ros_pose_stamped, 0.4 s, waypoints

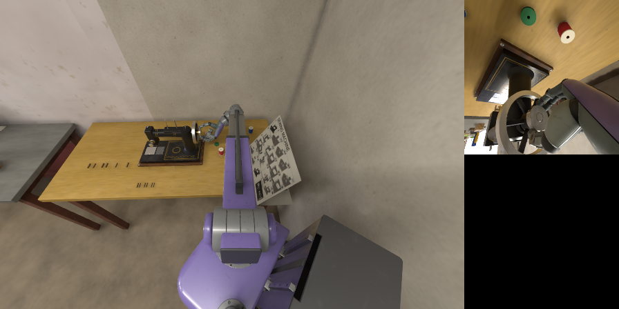R 541 -359 989, 75 66 5, -31 42 -85, 43, tips 14 17 122, 24 75 123, 6 76 123, -8 29 65, -17 31 56. Base. Head -55 52. Camera -1 108 1670, 35 -50 -79, -82 -58 0
pose: {position: {x: 0.5407, y: -0.3585, z: 0.9886}, orientation: {x: -0.528, y: 0.444, z: -0.108, w: 0.716}}
gripper: {position: 0.0428}
thumb: {thumb_x: 0.0145, thumb_y: 0.0175, thumb_z: 0.1215}
index: {index_x: 0.0245, index_y: 0.0748, index_z: 0.1233}
middle: {middle_x: 0.0065, middle_y: 0.0757, middle_z: 0.1234}
ring: {ring_x: -0.0078, ring_y: 0.0289, ring_z: 0.0654}
little: {little_x: -0.0166, little_y: 0.0312, little_z: 0.0564}
base: {forward: 0.0000, left: 0.0000, turn_left: 0.000}
head: {pan: -0.958, tilt: 0.908}

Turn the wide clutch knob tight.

pose: {position: {x: 0.5404, y: -0.3577, z: 0.9897}, orientation: {x: -0.686, y: 0.200, z: -0.371, w: 0.593}}
gripper: {position: 0.0520}
thumb: {thumb_x: 0.0143, thumb_y: 0.0141, thumb_z: 0.1217}
index: {index_x: 0.0235, index_y: 0.0805, index_z: 0.1233}
middle: {middle_x: 0.0065, middle_y: 0.0807, middle_z: 0.1234}
ring: {ring_x: -0.0077, ring_y: 0.0289, ring_z: 0.0684}
little: {little_x: -0.0176, little_y: 0.0312, little_z: 0.0634}
